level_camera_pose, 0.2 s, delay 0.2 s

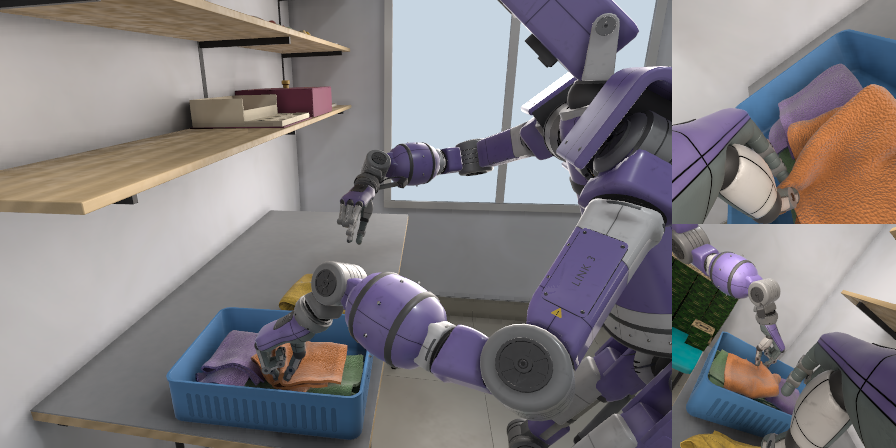R 33 359 962, -18 91 -36, -40 -41 -82, 27, tips 15 18 124, 15 77 126, 7 43 75, -10 40 66. L -112 494 644, -4 100 1, 99 4 -15, 0, tips 16 -39 123, 16 -57 124, 7 -45 63, -10 -43 56. Base. Camera 569, -1 32 95, 100 3 0
R508590490482591464460459418027t500500500i500500500m500500500r500500500 L472624411496600501599504485000t500500500i500500500m500500500r500500500 B500500500

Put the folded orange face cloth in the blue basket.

R508590491482591464460459418027 L471621411t500491497i502511496m500501501
